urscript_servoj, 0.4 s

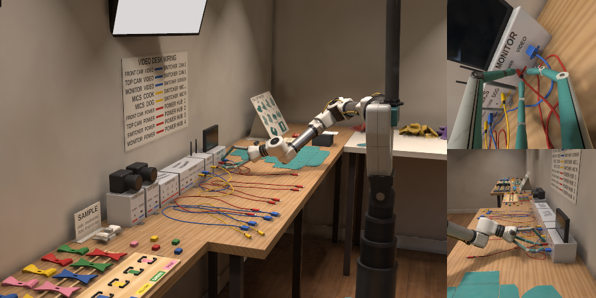R joints 83 57 -119 95 -20 -39 -59, 784 -308 40, 93 1 -37, -37 0 -93, 29, tips 0 -21 199, 18 11 199, -18 10 200. Torso joints 339. Base. Camera -154 2176 717, 35 -91 -22, -93 -36 0
servoj([1.4447, 0.9971, -2.0725, 1.6553, -0.3570, -0.6830, -1.0295])
rq_move(212)
set_thumb([0.000, -0.021, 0.199])
set_index([0.018, 0.011, 0.199])
set_middle([-0.018, 0.010, 0.200])
set_torso([0.339])
set_base([0.000, 0.000, 0.0000])

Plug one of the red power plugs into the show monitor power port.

servoj([1.3401, 1.0076, -2.0125, 1.6293, -0.5845, -0.7623, -0.8812])
rq_move(215)
set_thumb([0.000, -0.020, 0.200])
set_index([0.018, 0.010, 0.199])
set_base([0.000, 0.000, -0.0003])
